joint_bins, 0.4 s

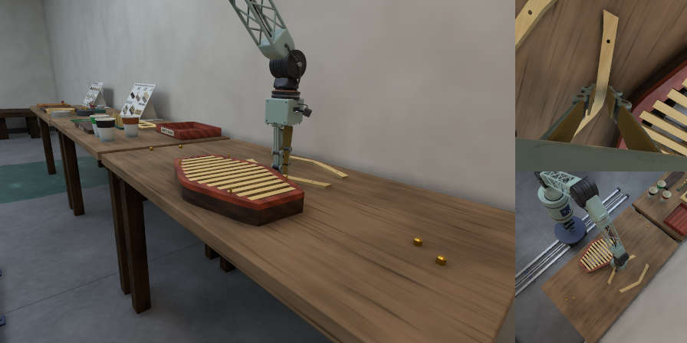R joints 5 61 76 0 43 67, 970 -83 24, 0 0 -100, -95 -30 0, 27. Torso joints 144. Camera 273 -741 307, 64 71 -29, 75 -66 4

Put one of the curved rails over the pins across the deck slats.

128 126 129 128 129 128 0 128
